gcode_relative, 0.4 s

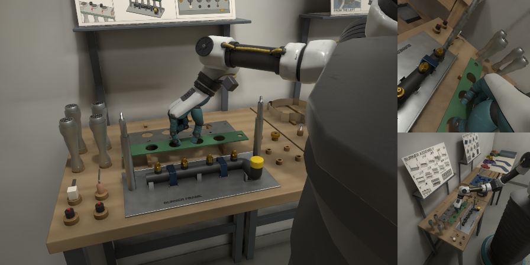R 476 -357 48, 0 0 -100, 73 68 0, 13, tips 15 27 124, 15 65 125, 7 45 63, -10 42 56, -22 41 51. Base. Camera 134 210 393, 42 -79 -44, -89 -46 -2

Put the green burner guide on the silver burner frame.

G91 G1 X-18.9 Y15.7 Z66.7 A0.6 B0.2 C0.5 S0.0
